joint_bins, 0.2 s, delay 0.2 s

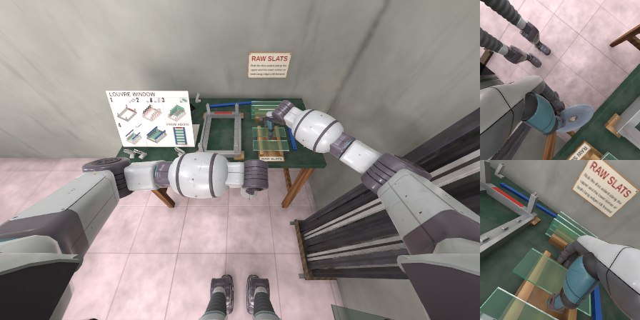R joints 61 33 -64 77 32 -57 47, 829 -175 39, 0 0 -100, 100 1 0, 80, tips 22 7 153, 34 108 155, 9 107 155. L joints 61 27 -89 122 35 -90 -105, 479 -58 78, 78 -25 -58, 55 -18 82, 0, tips 22 -48 152, 33 -67 154, 9 -67 154. Torso joints 556. Base. Head 0 54. Camera 119 0 725, 58 0 -81, 0 -100 0

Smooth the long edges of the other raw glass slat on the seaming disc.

128 128 128 128 128 128 128 151 128 128 128 128 125 128 128 128 128 128 128 128 128 128 128 128 0 128 128 128 128 128 128 128 128 128 128 128 128 128 128 128
